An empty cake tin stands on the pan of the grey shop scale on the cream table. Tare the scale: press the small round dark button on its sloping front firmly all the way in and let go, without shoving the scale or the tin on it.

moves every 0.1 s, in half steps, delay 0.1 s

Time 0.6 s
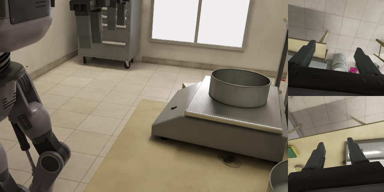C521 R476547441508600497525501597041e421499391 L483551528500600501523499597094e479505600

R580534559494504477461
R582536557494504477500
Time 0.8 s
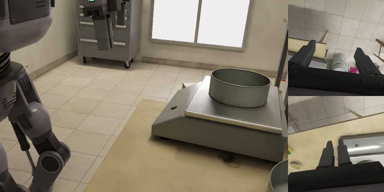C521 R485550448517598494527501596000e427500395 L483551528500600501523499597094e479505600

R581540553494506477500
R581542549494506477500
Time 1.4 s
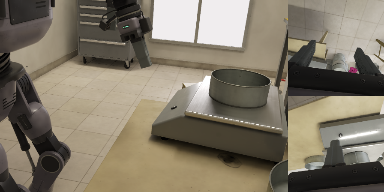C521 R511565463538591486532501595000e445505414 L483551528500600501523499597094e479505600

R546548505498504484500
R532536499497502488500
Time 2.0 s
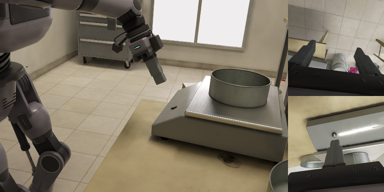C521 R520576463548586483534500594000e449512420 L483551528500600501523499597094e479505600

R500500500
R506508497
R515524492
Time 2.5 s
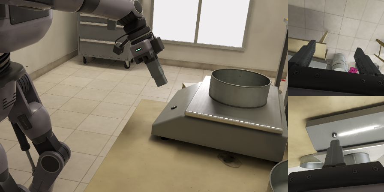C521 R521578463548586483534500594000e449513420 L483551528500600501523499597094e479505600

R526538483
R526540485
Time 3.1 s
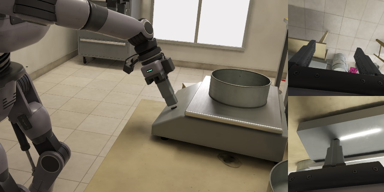C521 R530591458547586483535500594000e451522425 L483551528500600501523499597094e479505600

R502508498
R502506498
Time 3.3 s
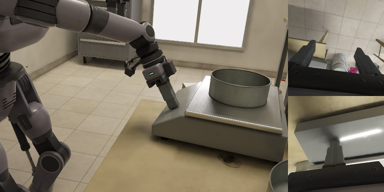C521 R530591458548586483534500594000e451522425 L483551528500600501523499597094e479505600

R502506498
hold
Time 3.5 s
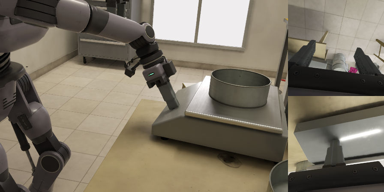C521 R530592458548586483534500594000e451522425 L483551528500600501523499597094e479505600

hold
R494488501
R483470506500500500540
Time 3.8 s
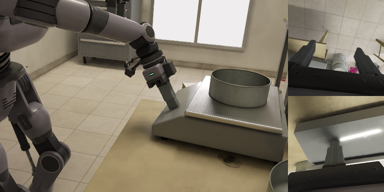C521 R530591458548586483534500594000e451522425 L483551528500600501523499597094e479505600

R475446509500500500540
R466426512500500500540
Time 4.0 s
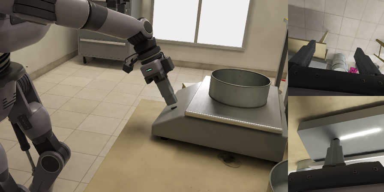C521 R528587459548586483534500594000e450520423 L483551528500600501523499597094e479505600

R464410512500500500540
R464404512500500500540
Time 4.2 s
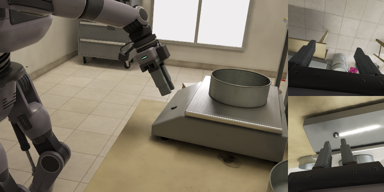C521 R524579460548586483534500594039e449515421 L483551528500600501523499597094e479505600

R471410511500502500540
R477420510500502502529
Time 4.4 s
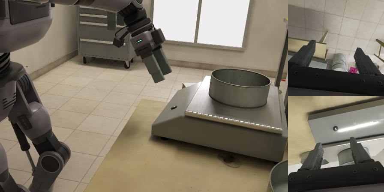C521 R520568461548586483534500594078e448510418 L483551528500600501523499597094e479505600

R483440506500500502500
R489458505
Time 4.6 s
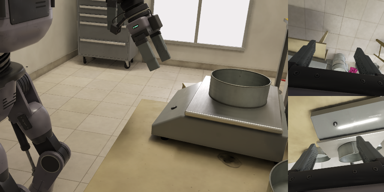C521 R518560462548586482535500594094e447505417 L483551528500600501523499597094e479505600

R496478502
hold
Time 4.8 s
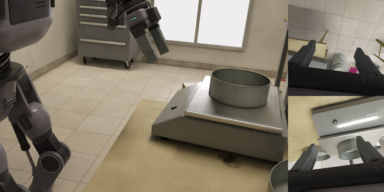C521 R517556463548586482535500594094e446502417 L483551528500600501523499597094e479505600

hold
hold
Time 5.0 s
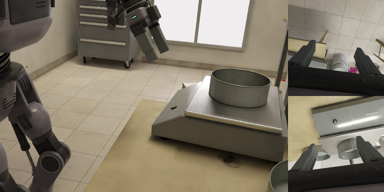C521 R517556463548586482535500594094e446502417 L483551528500600501523499597094e479505600

hold
hold
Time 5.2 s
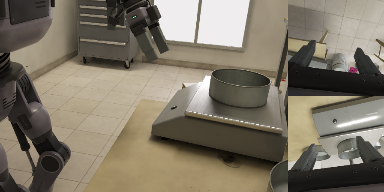C521 R517556462548586482535500594094e446502417 L483551528500600501523499597094e479505600

hold
hold
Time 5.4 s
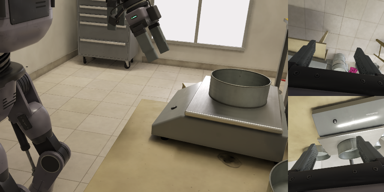C521 R517556462548586482535500594094e446502417 L483551528500600501523499597094e479505600

hold
hold
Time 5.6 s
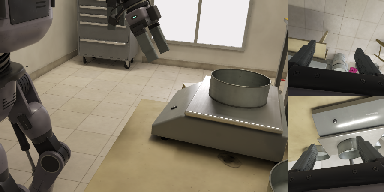C521 R517556462548586482535500594094e446502417 L483551528500600501523499597094e479505600

done
